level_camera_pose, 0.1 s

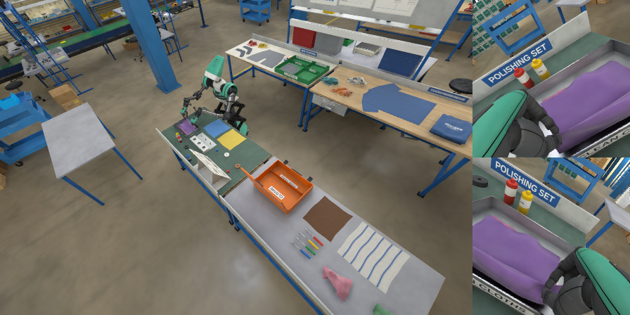R -836 1582 1995, 8 98 -16, -73 -5 -68, 0, tips 17 39 122, 17 54 123, 7 45 63, -10 43 56, -22 42 51. L -712 1581 1843, -15 98 10, 77 6 64, 0, tips 15 -35 125, 17 -50 125, 7 -45 63, -10 -43 56, -22 -42 51. Base. Camera 1656, -9 78 62, 99 12 0
R291895749508598484427495432000t500500500i500500500m500500500r500500500l500500500 L322895711485598510577506564000t500500500i500500500m500500500r500500500l500500500 B500500500

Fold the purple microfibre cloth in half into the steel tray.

R288896747509598484427495432000t500513495i502489495m500499501 L320896709486598510577505564000t503478492i504519491
